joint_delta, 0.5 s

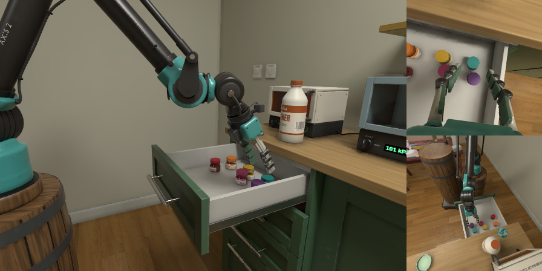R joints 97 32 138 12 62 -24, 170 -758 104, 13 -49 -87, -97 -25 0, 63. Camera -408 -456 349, 95 -20 -25, -21 -98 1

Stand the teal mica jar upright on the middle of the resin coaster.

R490559527495498511500
